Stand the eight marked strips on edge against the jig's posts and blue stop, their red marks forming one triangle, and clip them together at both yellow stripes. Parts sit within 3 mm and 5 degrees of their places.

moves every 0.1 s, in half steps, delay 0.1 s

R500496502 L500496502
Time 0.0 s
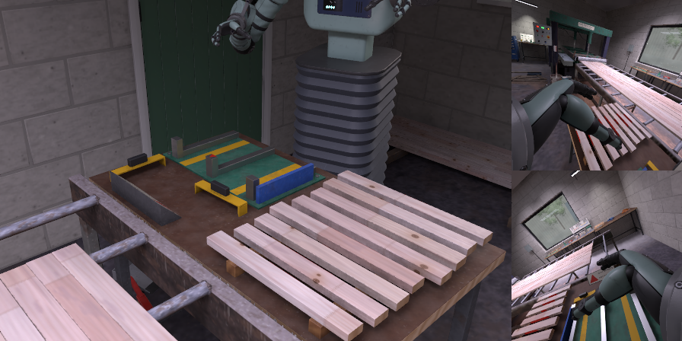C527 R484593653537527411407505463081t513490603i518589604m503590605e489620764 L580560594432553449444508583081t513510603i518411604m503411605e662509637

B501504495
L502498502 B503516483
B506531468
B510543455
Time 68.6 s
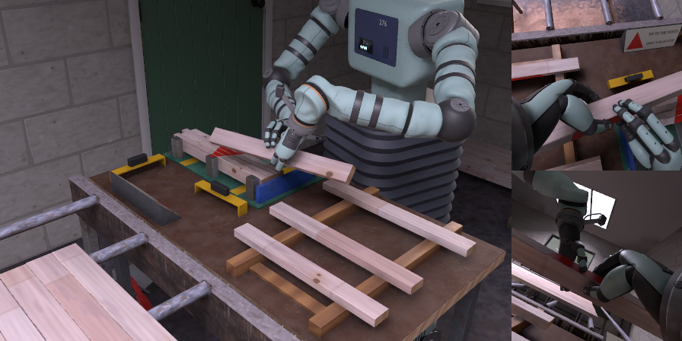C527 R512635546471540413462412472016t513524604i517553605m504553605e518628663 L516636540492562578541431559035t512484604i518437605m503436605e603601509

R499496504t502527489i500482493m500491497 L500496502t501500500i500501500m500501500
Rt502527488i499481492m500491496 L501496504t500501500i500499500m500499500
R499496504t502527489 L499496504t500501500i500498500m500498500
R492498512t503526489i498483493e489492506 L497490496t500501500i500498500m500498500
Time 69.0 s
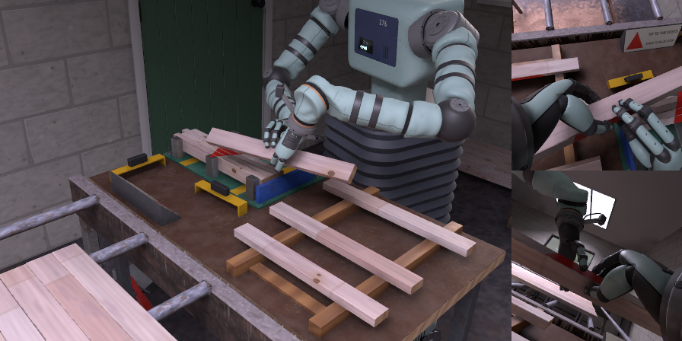C527 R511635547471540413462412472015t512525604i519551605m503553605e518628663 L515636540492562578542431559040t513487605i518435605m503434605e603601509

R478500526500500500500t504525490i498484493 L497476480t500502500i500498500m500497500
R465502546503500495500t504524491i498486494m500492497 L499474458496502503500t500509499i500492500m500492500
R457504570509502490500t504523492i498487495m500493498 L506484436489504506500t500507500i500494500m500493500e512494496
R459506584516502485500t504522492 L513500421480506512500t500504500i500497500m500497500e524506498
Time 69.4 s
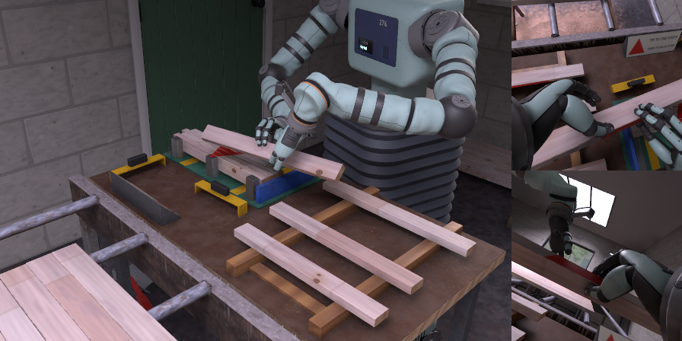C527 R504636556472544415459414470015t512524604i517551605m503552605e513626673 L515632530491564576544434561052t512493604i518429606m503428605e604599508

R472508590521502480500t503521492i500488495m501494498e467474583 L520520412474508516500t500499500m500501500
R481510590523504478500t502520493i500489496m501495498e471468582 L523534409471508521500m500502500
R481512592525504478500t502519494e473460580 L525538409469510521500m500502500
R479510595525504478500t502520493e475450579 L525538407469510519500
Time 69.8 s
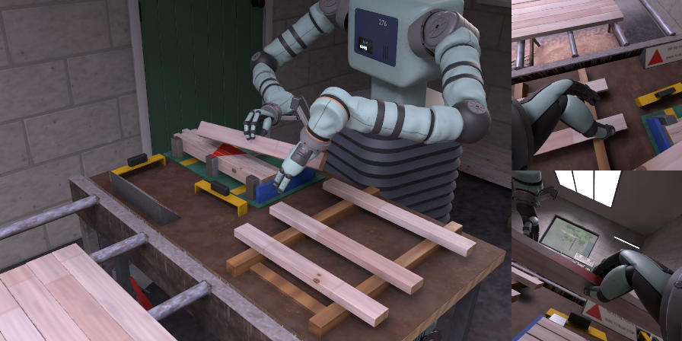C527 R499640576478562424445428457015t512524604i518551605m504552605e507619691 L519639509486577562556455569051t512493604i518429605m503429605e613603508

R479512595526504475500e476442577 L524540411469508519500
R480512597526504473500e480434574 L524538413469508519500
R480514599526504475500t503522492i499488495m500494497e484426572 L525536417471508519500
R480514597528504475500e487420565 L522534423473508519500
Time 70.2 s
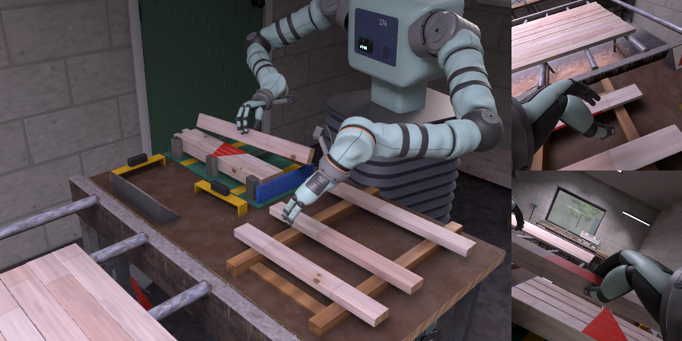C527 R495644597490578439432449447015t512524604i518551605m504552605e503605708 L524649489478586546566479572051t512493604i518429605m503429605e620608510

R478512597528504475500t504523491i499487495m500493497e492416560 L520534428474508516500
R479518593526504475500t504525490i499486494e499422553 L519532432476506514500
R480528586523502478500t505527489i499485494m500492497e505438542 L516528439478506514500
R485536567517502483500e505460528 L512530451484504513500
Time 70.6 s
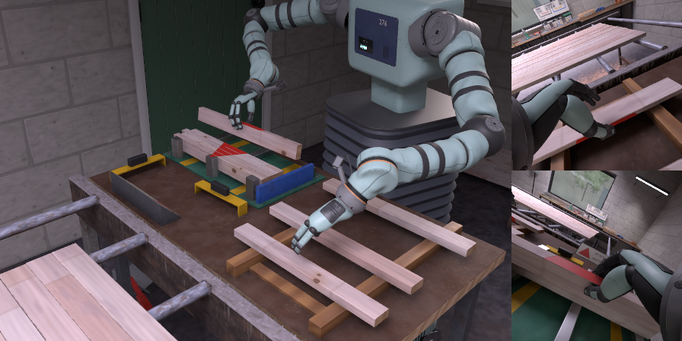C527 R490651620505590456423475441015t512524604i518551605m504552605e503589720 L528657472469590531572501569051t512493604i518429605m503429605e622612512

R490538540511502490500i499484494 L509532468489502508500
R497528519 L506526485492502503500
R499512508t504526490i499485494m500493497 L503510495496500503500
R501500504t503524490
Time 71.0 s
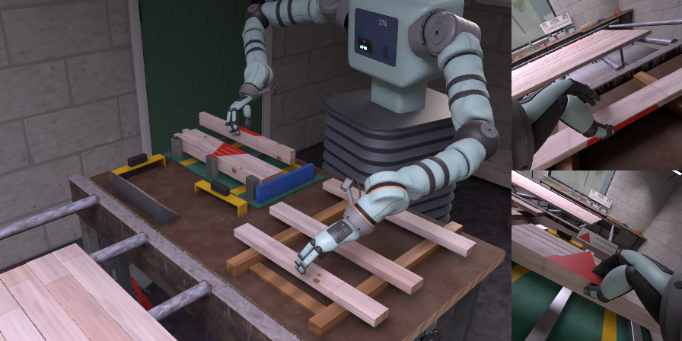C527 R489656623507591459422479440015t513524604i518551605m503552605e504589722 L529662468467590527572506569051t512493604i518429605m503429605e620615514

Rt503523492i498486495m500494498
Rt503522492i498487495
Rt503521492i499488495
R502496500t503520493m501495498
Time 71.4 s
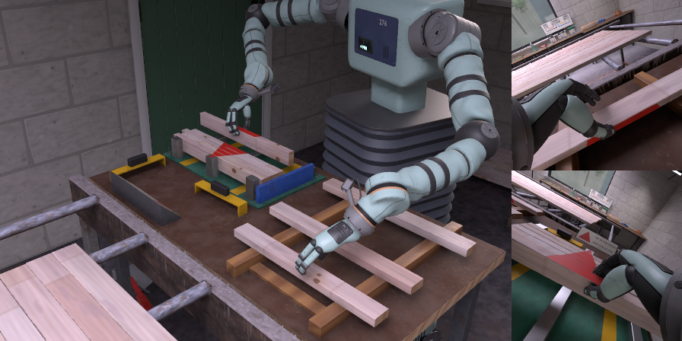C527 R489656623507591459422479440015t513524604i517552605m503552605e504589722 L529662468467590527572506569051t512493604i518429605m503429605e621615514

Rt503519493
R502496500t503520493
Rt503522492i499487495m500494498
Rt503524491i499486495
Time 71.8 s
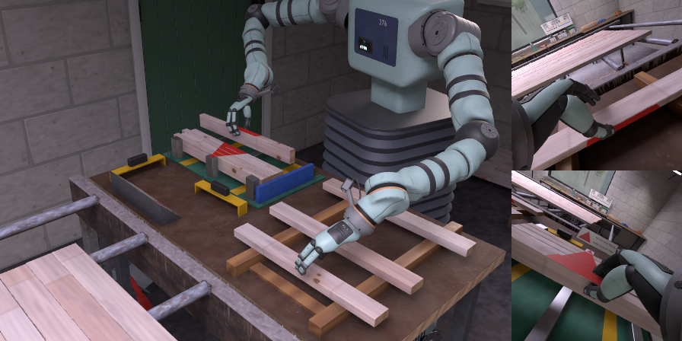C527 R489656623507591459422479440015t513524604i518552605m504552605e503589722 L529662468467590527572506569051t512493604i518429605m503429605e621615514

Rt503525490i499485494m500493497
R500498500 L500498502
R501508496t503524490 L499502504
R503516491500500502500 L499506506
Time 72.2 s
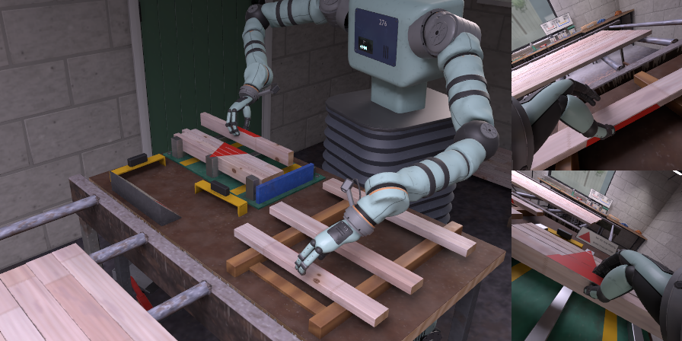C527 R489657622507591459422479440015t513524604i517552605m504552605e503590721 L529662468467590527572506569051t512493604i518429605m503429605e620616514

R500520490 L499510506
R502522489500498502500 L501512506
R504520489 L501510504
R507518491 L501510504
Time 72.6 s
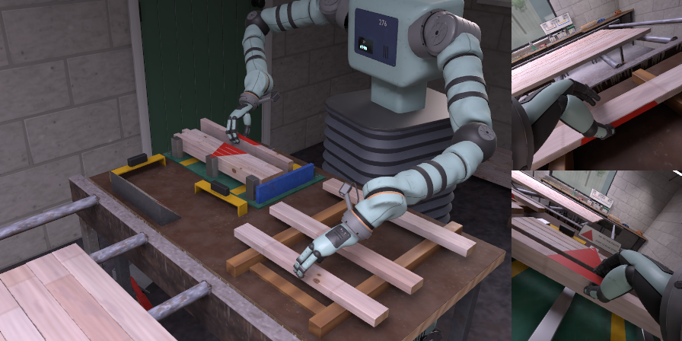C527 R489663620506591460423478440015t513525604i517552605m504552605e503595719 L528665469467590527572506569051t512493604i518429605m503429605e620617515

R509512492 L501508504
R509508494 L501506504
hold
hold
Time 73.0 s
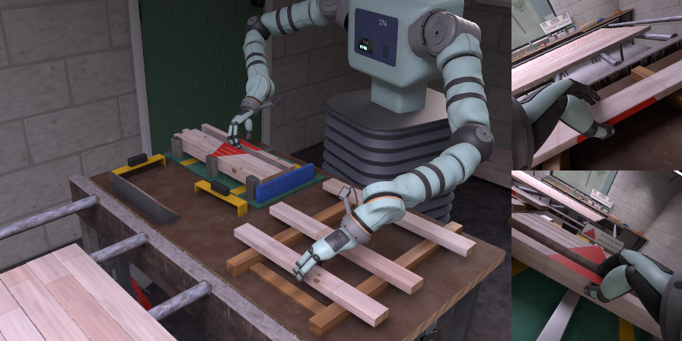C527 R490665618506591459423478440015t513525604i517552605m504552605e504598717 L528667470467590527572506569051t512493604i518429605m503429605e619618516

R504500499
Rt503524490
hold
Ri500484493
L502496500
L502496498
Rt503525489i499483493m500492497
Rt503527489
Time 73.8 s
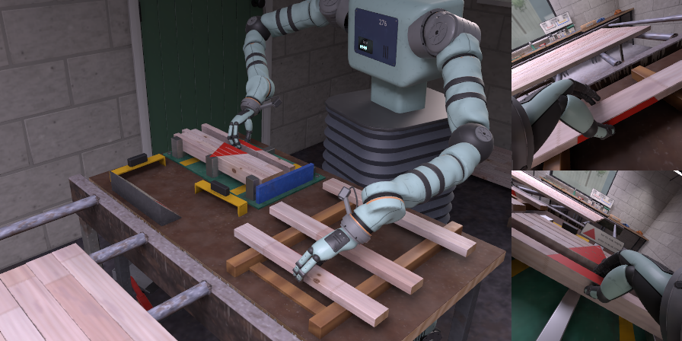C527 R490665618506591459423478440015t512525604i517552605m504552605e504598717 L528667469467590527572506569051t512493604i518429605m503429605e619618515

Ri499482493 L502498502
Rt504527488
R502498502
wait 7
R502498500t503520493i501486495m500494498 L502500502t500496500i500503500m500503500
